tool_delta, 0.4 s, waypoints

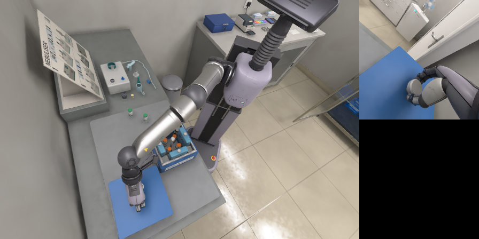R -50 682 82, 0 100 0, 22 0 -97, 31, tips 13 17 104, 20 60 105, 5 60 105, -9 34 51. Base. Camera 806, 12 83 54, 99 -15 0

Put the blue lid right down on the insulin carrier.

R530463402500499499485t502523494i499489498m500489496r500500498 B500500500
